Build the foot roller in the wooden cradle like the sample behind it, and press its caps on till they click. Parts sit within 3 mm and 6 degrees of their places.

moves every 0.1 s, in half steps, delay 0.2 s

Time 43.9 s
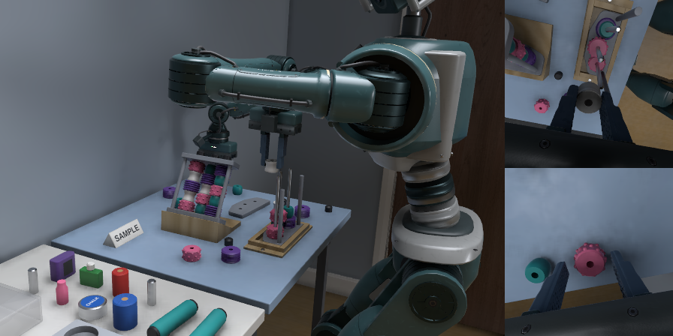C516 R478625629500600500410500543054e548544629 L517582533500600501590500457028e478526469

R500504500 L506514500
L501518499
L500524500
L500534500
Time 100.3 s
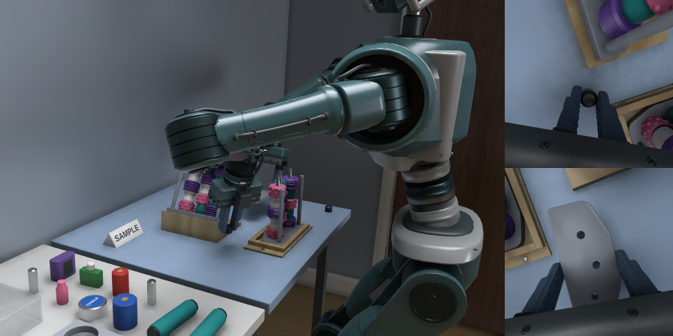C516 R512613580487597478414500551065e570536642 L490617522485596522582500557020e482546439

R507420434499494499500e458462481 L491452471e509466465
R500420433500494500500e452462476 L491452471
R489424431500494500500e443464468 L492452469
R480434432500494500500e438464459 L492456469
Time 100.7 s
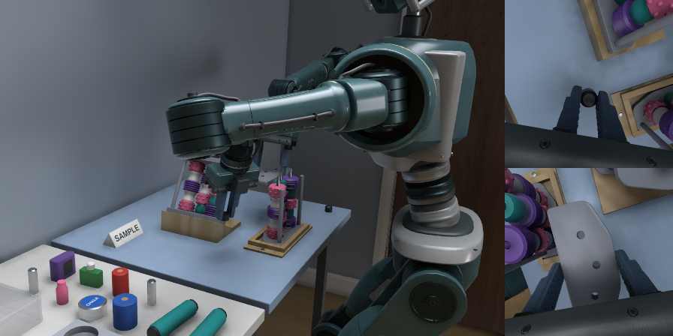C516 R515596566488597477412500547065e564528640 L488607516485596522582500557020e484539431

R478460438e441474456 L491462476
R480484447499496499500 L493470483
R488496468 L497484492
L500496497
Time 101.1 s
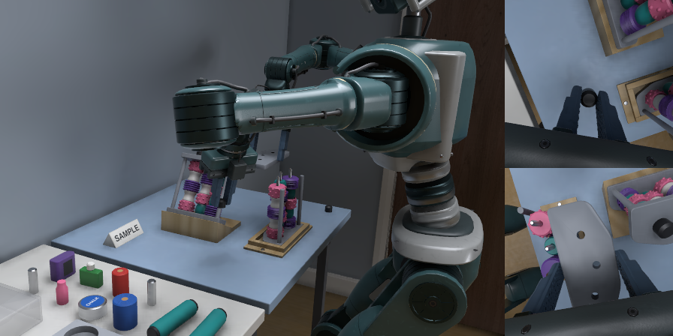C516 R511583552489597477410500544065e551521632 L486597510485596522582500557020e487534424

L500500500
hold
hold
hold
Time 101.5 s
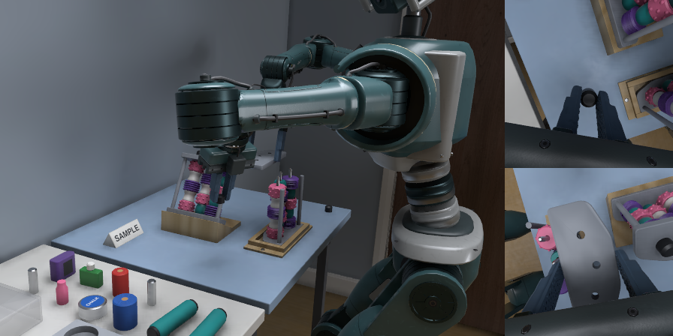C516 R510582548489597476410500543065e548521629 L486595509485596522582500557020e488533423

R522502487
R545502473
R553504467
R549506469
R538506478500500500500
